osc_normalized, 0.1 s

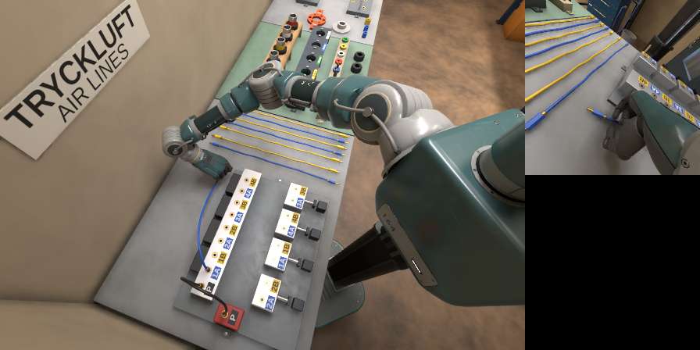R 348 -452 23, -2 -14 -99, -84 54 -6, 7, tips 17 31 107, 18 63 108, 6 44 74, -9 41 66, -21 39 59. Base. Camera 366 25 821, -18 -45 -88, -94 35 2

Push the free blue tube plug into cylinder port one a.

[-0.012, -0.002, -0.011, 0.000, 0.000, 0.000, 0.85, 0.000, 0.000, 0.000, 0.000, 0.000, 0.000, 0.000, 0.000, 0.000, 0.000, 0.000, 0.000, 0.000, 0.000, 0.000, 0.000, 0.000, 0.000]
